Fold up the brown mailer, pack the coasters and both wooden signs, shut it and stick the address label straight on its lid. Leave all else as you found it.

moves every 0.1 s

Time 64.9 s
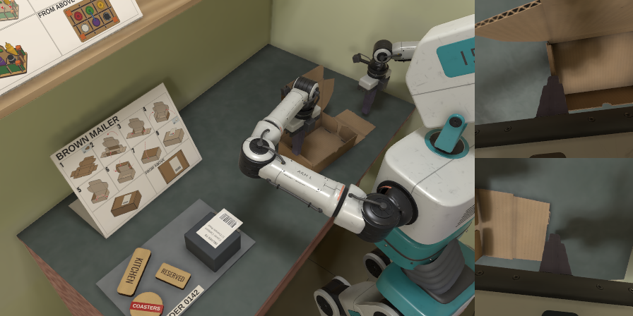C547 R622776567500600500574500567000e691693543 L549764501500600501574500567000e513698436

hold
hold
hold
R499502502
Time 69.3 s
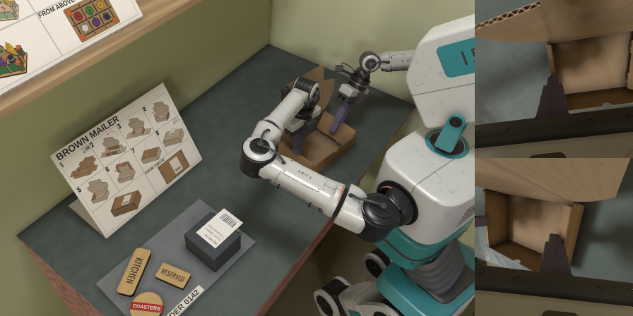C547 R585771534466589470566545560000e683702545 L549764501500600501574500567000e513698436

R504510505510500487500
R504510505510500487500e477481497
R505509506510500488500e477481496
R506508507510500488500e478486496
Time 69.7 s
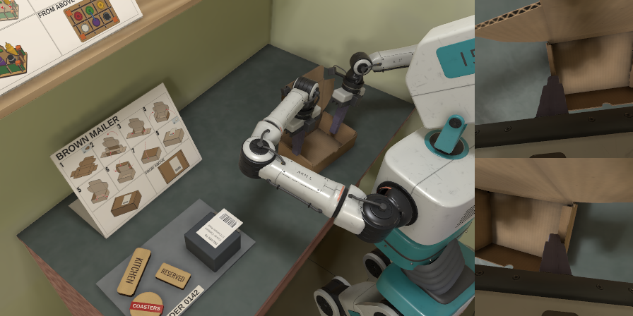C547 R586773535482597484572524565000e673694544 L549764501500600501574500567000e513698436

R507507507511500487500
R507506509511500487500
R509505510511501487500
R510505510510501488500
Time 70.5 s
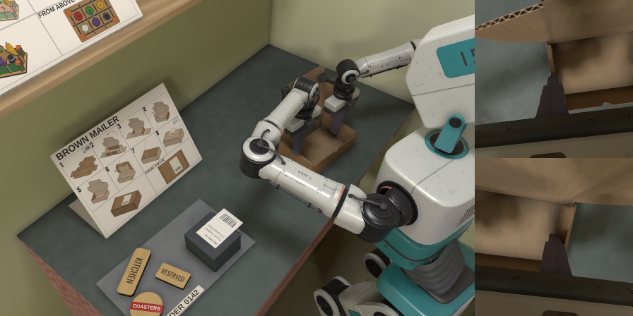C547 R588774537501600502574498567000e660688540 L550764502500600501574499567000e513698436

R504510506500500499500
R504512506500500499500
R504514506499500500500
R504516506
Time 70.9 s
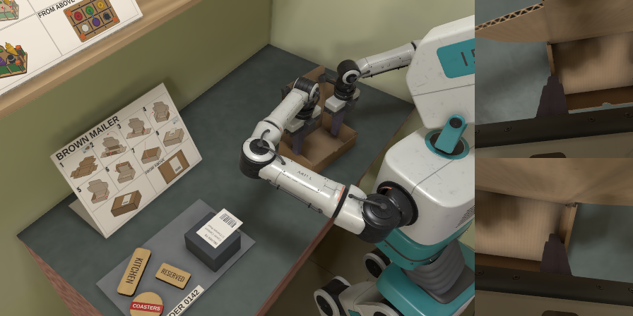C547 R588775537500600501574499567000e660689541 L550764502500600501574499567000e513698436

R505515506
hold
hold
hold
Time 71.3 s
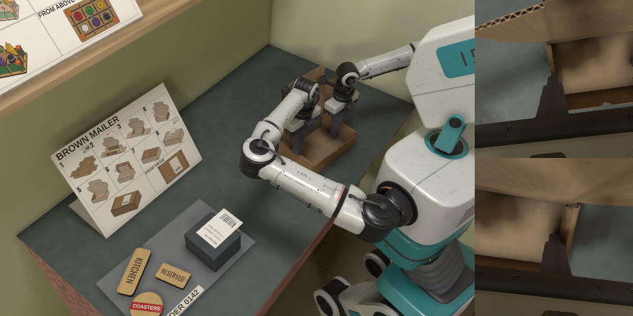C547 R588777536500600501574500568000e660690541 L550764502500600501574499567000e513698436

R502502503499501500500
R498495500
R498488500499500500500
R499484502499500501500
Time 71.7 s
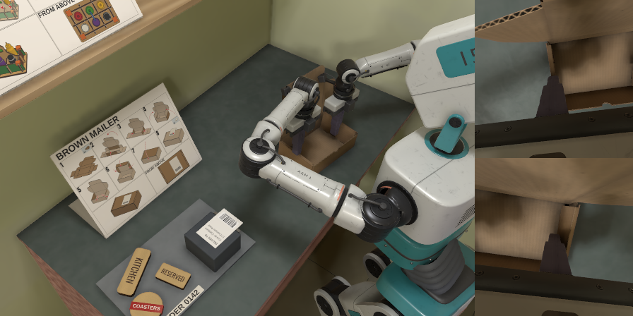C547 R587774536499600500574501567000e660689541 L550764502500600501574499567000e513698436

R503491505
R506499508501500499500
R506503507502500497500
R504504506502500496500
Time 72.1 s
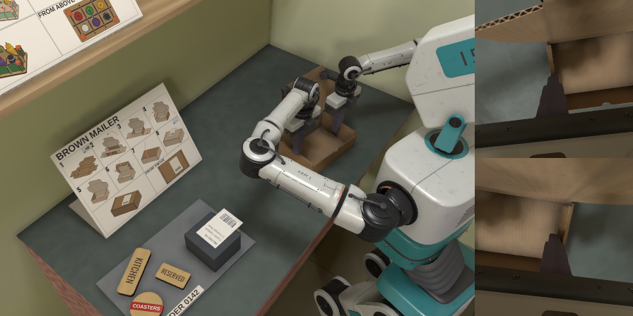C547 R588772537499600500574501567000e662688541 L550764502500600501574499567000e513698436

R504505506503500496500
R504507506503500496500
R503508505
R503509505
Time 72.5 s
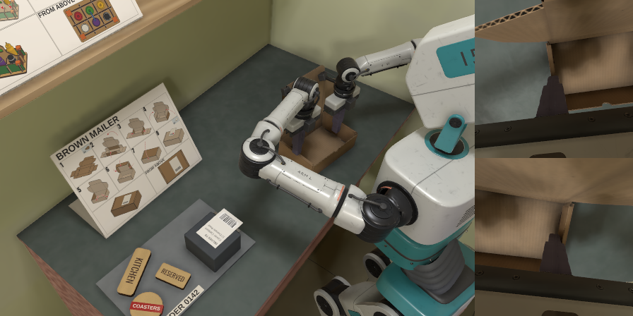C547 R589773537502600503574497567000e660688540 L550764502500600501574499567000e513698436

R503510505
R503511505500500499500
hold
R503507505501500499500
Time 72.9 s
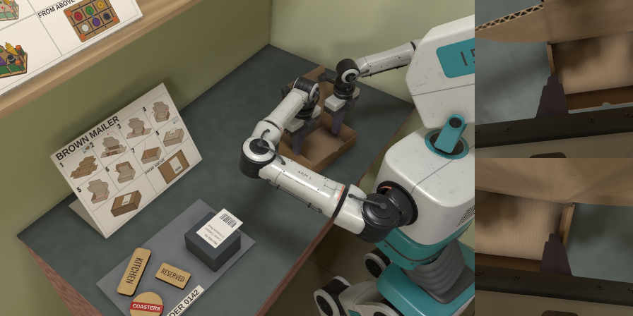C547 R589774537502600502574497567000e660689541 L550764502500600501574499567000e513698436

hold
hold
R503508505500500499500
R503511504499500500500
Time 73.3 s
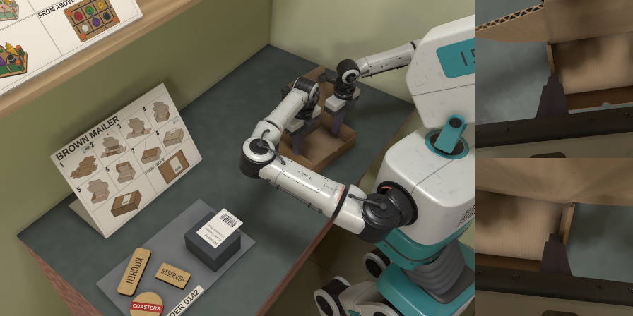C547 R588775537501600502574498567000e660689541 L550764502500600501574499567000e513698436

R503515505499500500500
R504517505499500500500
hold
R504514505
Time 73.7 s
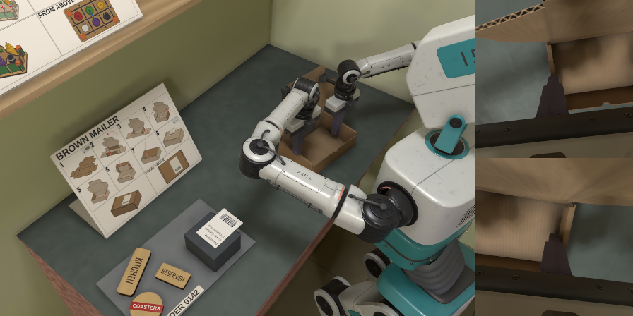C547 R588776537500600501574500567000e661690541 L550764502500600501574499567000e513698436

hold
hold
hold
hold
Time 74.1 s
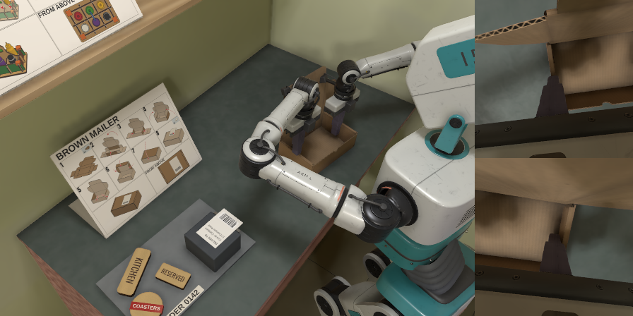C547 R588776537500600501574499567000e661690541 L550764502500600501574499567000e513698436

R501507502499500501500e502498500
R498499500498500501500e502495499
R497486499e503494499
R496473498e502488497
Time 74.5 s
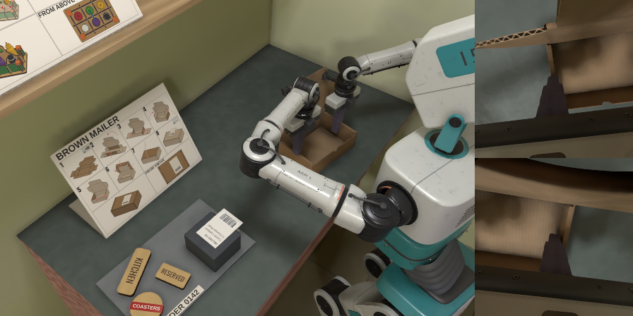C547 R588771537499600499574501567000e661688541 L550764502500600501574499567000e513698436

R496467498501500500500
R497470500
R505484507 L498512499
R513499514 L498509499
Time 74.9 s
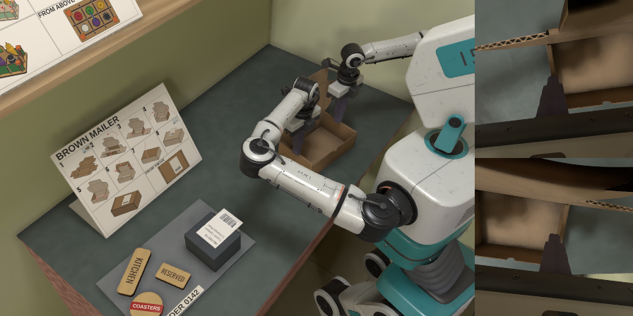C547 R589761538500600500574500567000e663683539 L549764502500600501574499567000e513698436

R511509511
R504512504
R499514501
R499515501
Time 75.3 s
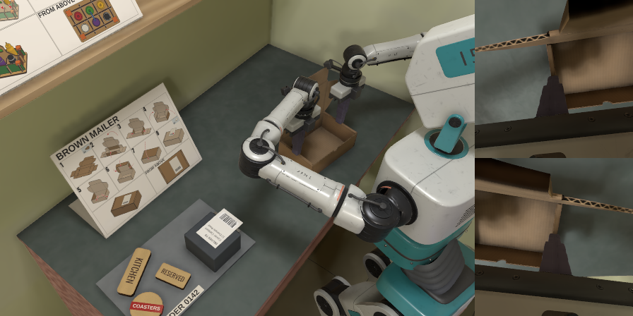C547 R591764539499600500574501567000e665685541 L549764502500600501574500567000e513698436

R500518501
R500523501 L499509500
R500524501
hold
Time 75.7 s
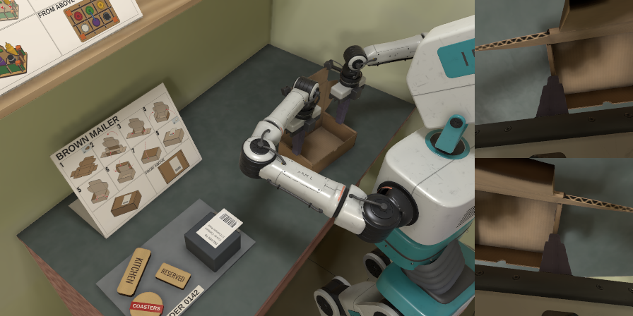C547 R591764539499600501574500567000e665685541 L549764502500600501574500567000e513698436

hold
hold
R500522501
R500516501 L499508501
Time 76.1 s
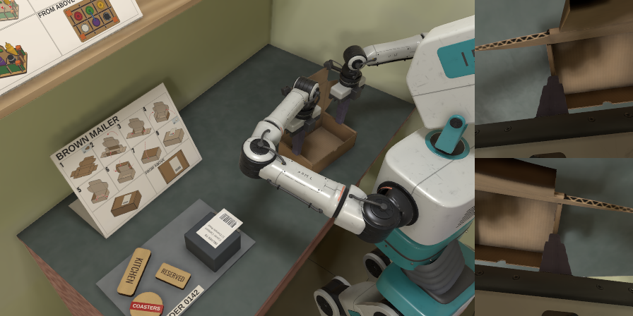C547 R591764539499600500574500567000e665685541 L549764502500600501574500567000e513698436

R500507501 L500506502
R499500501 L500500502
R500492502500500500519 L498491500
R505480506e508489498 L492473493
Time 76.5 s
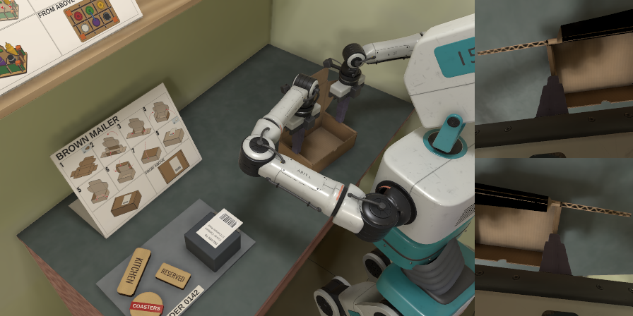C547 R591762540500600500574500567000e665685540 L549761502500600500574500567000e513698436

R513472511500500500540e514486498 L484461483
R518478515500500500540e518491499 L472472470
R520489518500500500540 L461489460
R520495518500500500540 L455499456500498500500e482504446
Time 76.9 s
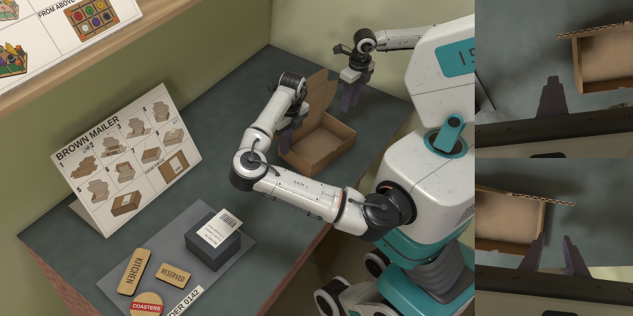C547 R599754547500600500574500567049e673681540 L535751487500600501574500567000e507694421

R521496519500500500540 L455500456500495501510e486505445
R522497519500500499540 L454501456499490502508e491506449
R521497519500500499540 L452502458498484502515e495507452
R520497519500500500532 L451502459498477503500e499506458
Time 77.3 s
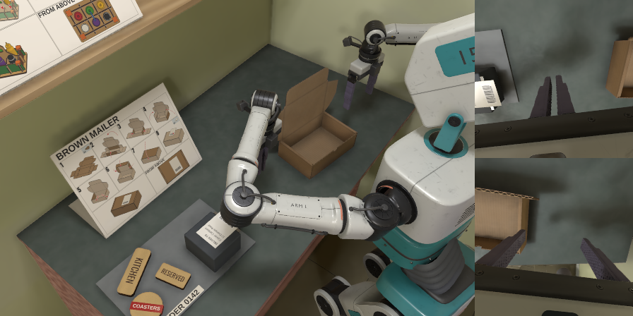C547 R608752556500600499574500567125e681681541 L514751468498600500560502580006e503696398

R519498518 L450502460498471504514e501507462
R512499511 L450502462498469505500e503505467
R504500504 L451502463498468505520
L451502463498467505500
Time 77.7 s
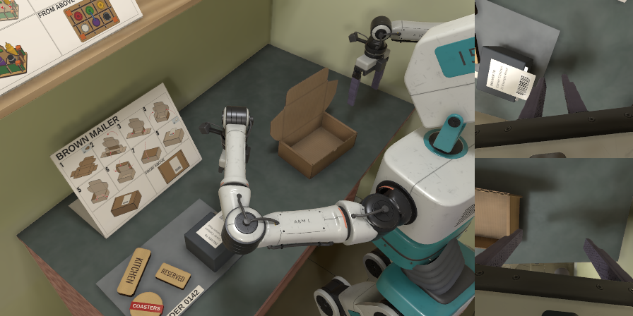C547 R613751560500600499574501567128e686683540 L493752451493600495515506599033e504699382

L451502463498467505509
L452502463498468506500
L452501463498468506510
L452501463499468505500
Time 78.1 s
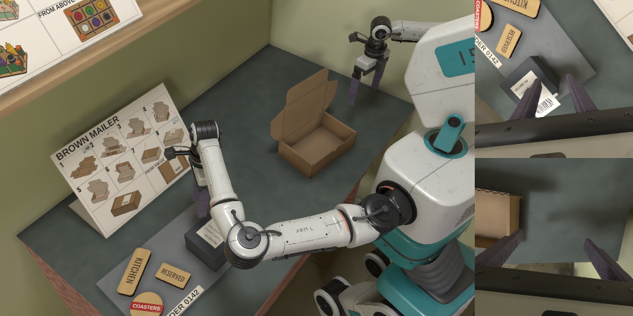C547 R613751560500600500574500567128e685682540 L471752434490599488466508594052e506701375

L451502463499468505509
L451502463498468506500
L452501464498468506509
L452501464499468506500e498495509
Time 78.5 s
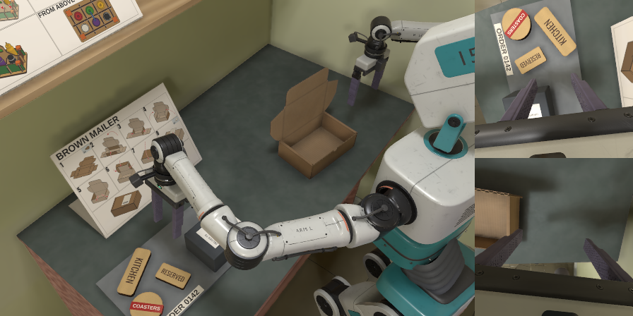C547 R613751560500600500574500567128e685682540 L450753417491598481424506565070e506702375

L453502464499468506510
L459501469498472505500
L465501475498477504500
L469500479499481504500
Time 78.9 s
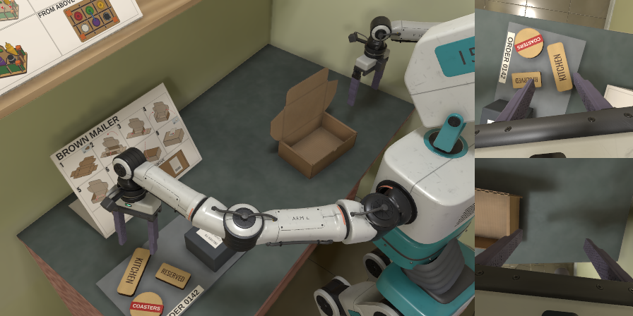C547 R613751560500600500574500567128e685682541 L434753404495597476404502529080e504700385

L481500487499489504500
L493500497
hold
L499500502
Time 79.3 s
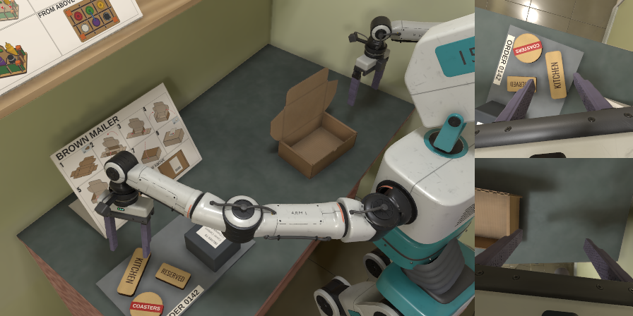C547 R613751560500600500574500567128e685682541 L431753401494597475403500523080e503699390

L499500501500500500500
hold
R500500499
R501499499
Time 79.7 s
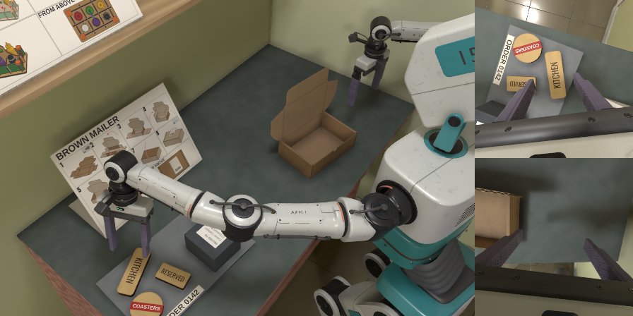C547 R613751559500600500574500567128e685682541 L430753401494597475403500523080e503699390

R501499499
hold
hold
L498523499
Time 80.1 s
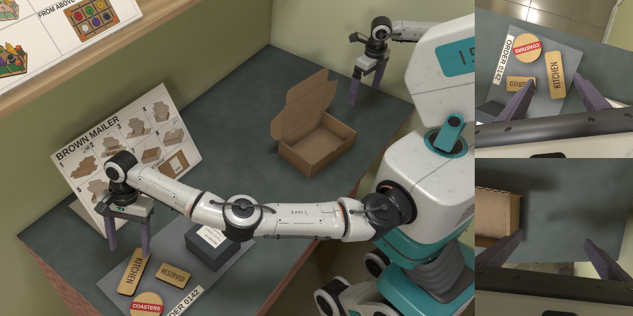C547 R613751559500600500574500567128e686682540 L430754402494597475403500523080e503699390

L497545497
L496551496500501500500
L497544498
L499532500
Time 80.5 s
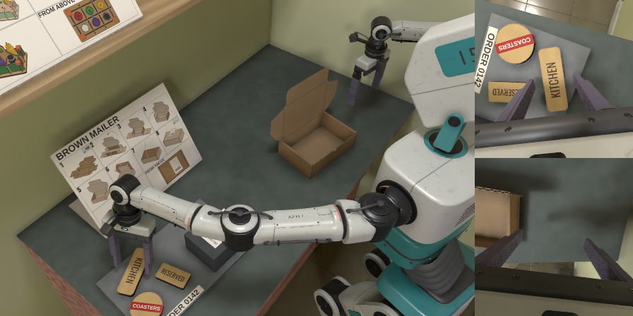C547 R613751559500600500574500567128e686682540 L429775400494596474403500524080e503707389

L500521501
L500510500
hold
hold
L500500501500500500460
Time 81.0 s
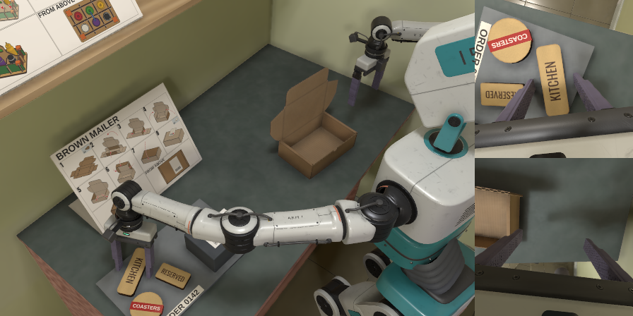C547 R613751559500600500574500567128e686682540 L429779400494597475403500524080e503709389

L500500500500500500460
L500500500500500500460
L500500500500500500462
hold
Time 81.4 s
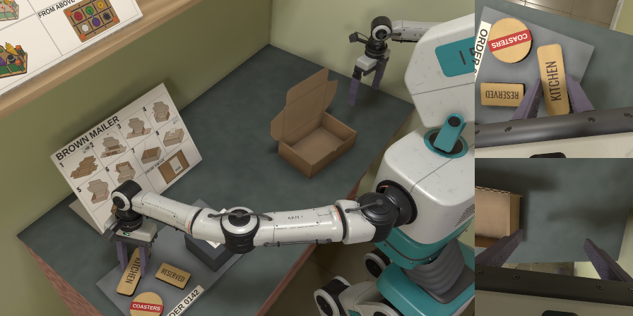C547 R613751559500600500574500567128e686682540 L429779400494597475403500524047e503709389

L500500500
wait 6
L500499499
hold
hold
hold
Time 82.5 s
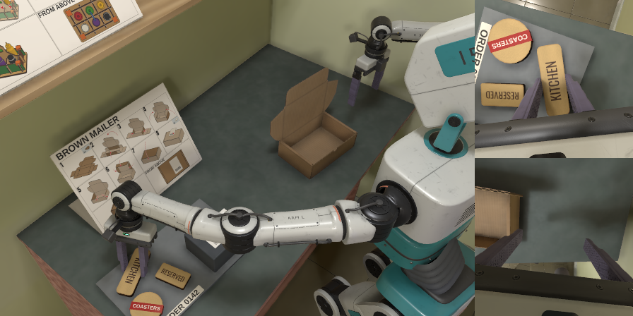C547 R613751559500600500574500567128e686682540 L429779400494597475403500524047e503709389

L501476500
L501452501
L504444503
L509448506500501500500
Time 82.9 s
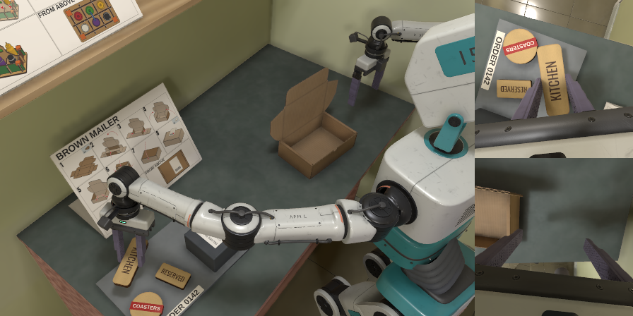C547 R613751559500600500574500567128e686682540 L430762401494597475403500524047e503703388

L521463515500504500500
L533479523499506500500
L542490530499507499500
L548496536500508499500e505500482
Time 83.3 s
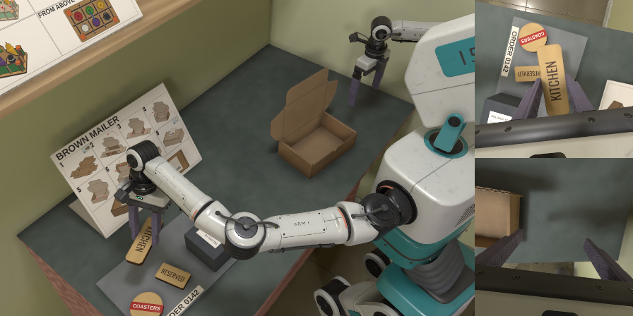C547 R613751559500600500574500567128e686682540 L440751408491596475405499531047e505701379

L552500538501509499500
L554501539501509498500
L554502539500509498500
L554502539500509498500
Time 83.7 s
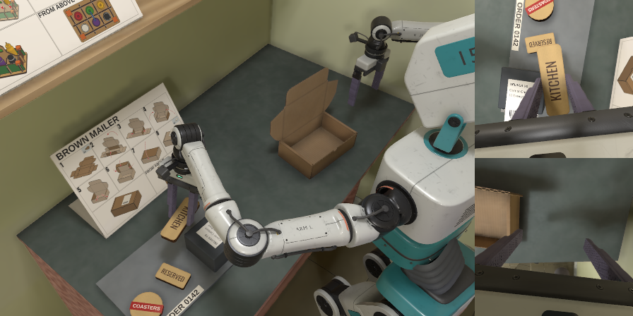C547 R613751559500600500574500567128e686682540 L465750427487596477411499545047e506701376

L553501539500509498500
L553501539500509498500e496493521
L554502540500510499500e496492525
L554502540500510499500e497488529
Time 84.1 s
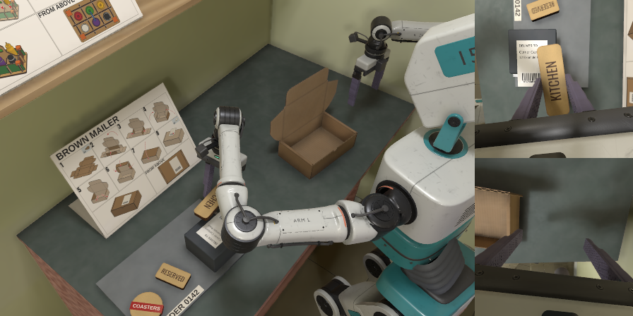C547 R613751559500600500574500567128e686682540 L488750444484596479418499557047e504699385

L554502540500509498500e499482534
L554501539501509498500e502478538
L554501539501509499500e504482542
L553501540500508499500e509478547
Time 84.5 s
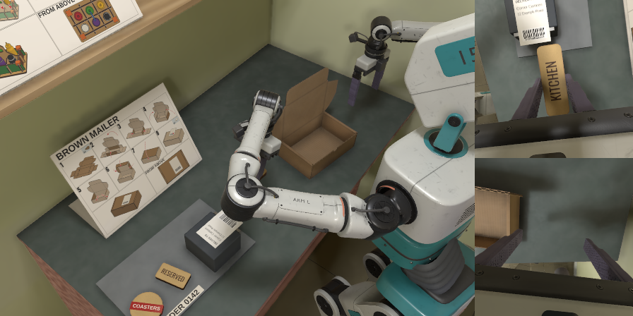C547 R613751559500600500574500567128e686682540 L508750459482596481426499567047e504690401

L552501541500507499500e513479551
L551499543501505499500e517485554
L550500544501503499500e520491554
R500500500 L548501544e525494554
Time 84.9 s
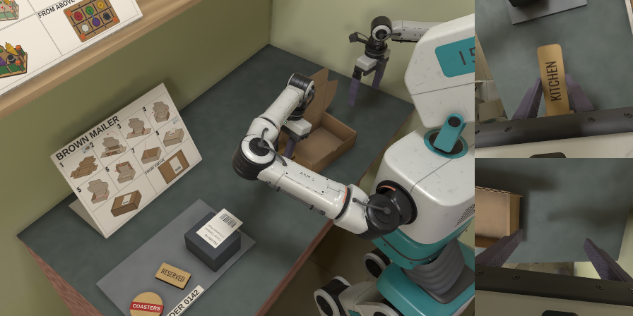C547 R613751559500600500574500567128e686682540 L530750477480596482432500574047e512683425

L547500545e530496553
L547499546e534498551
L547499546e538500548
L546500545e543502545
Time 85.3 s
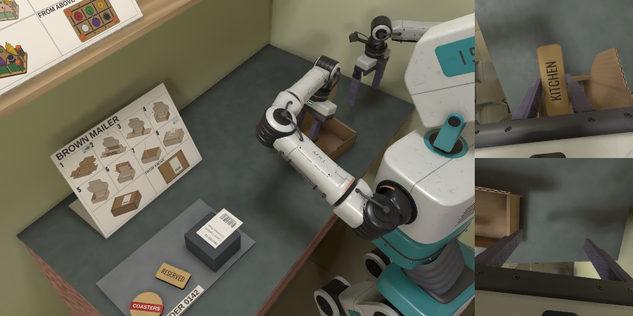C547 R613751559500600500574500567128e686682540 L553750500480596482433500574047e527682448

L543506542
L537515537
L525515525
L510507511
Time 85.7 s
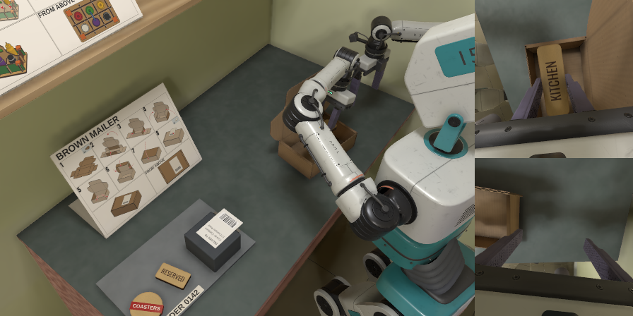C547 R613751559500600500574500567128e686682540 L568754514480596482433500574047e544686463

hold
hold
hold
hold
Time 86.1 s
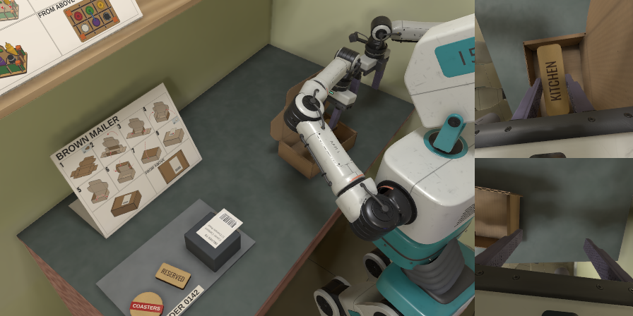C547 R613751559500600500574500567128e686682540 L569755515481597483433500574047e544686463

L500517500
L500534500
L500539500
L500535501
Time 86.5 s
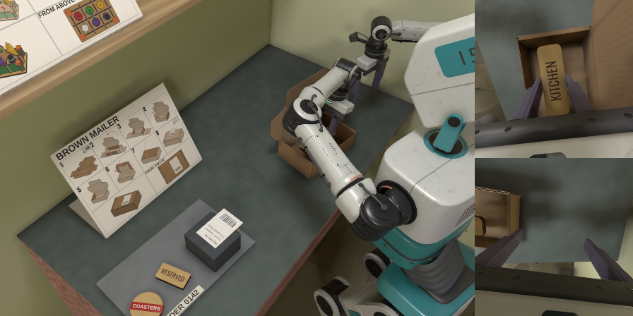C547 R613751559500600500574500567128e686682540 L569766515481597483433500574047e543692464

L499532500500501500500
L500528500
L500520500
L500512500
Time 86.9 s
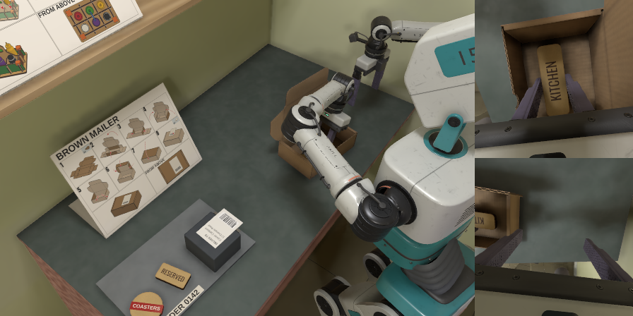C547 R613751559500600500574500567128e686682540 L569779515480596482433500574047e543698465

L500506500
L500502500500500500517
hold
hold
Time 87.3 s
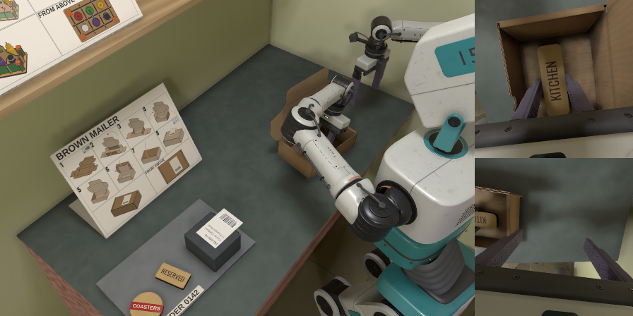C547 R613751559500600500574500567128e686682540 L569780515481597483433500574047e543699465

hold
hold
hold
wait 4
L500477500
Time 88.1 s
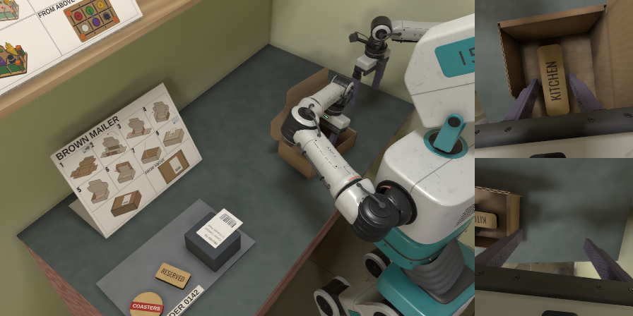C547 R613751559500600500574500567128e686682540 L569780515480597483433500574064e543699465

L500455500
L499446499
L495449495
L483458483
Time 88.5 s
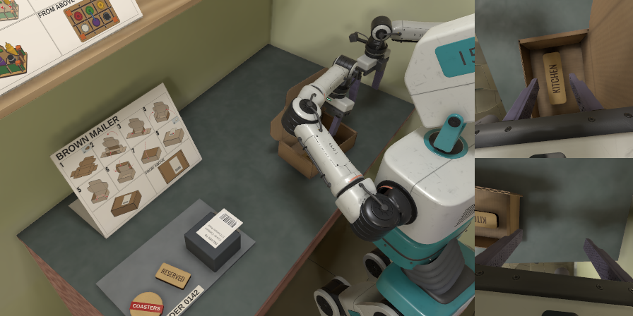C547 R613751559500600500574500567128e686682540 L568759515481597483433500575064e542688462

L470471470
L461485462e461485463
L457495458
L455500456
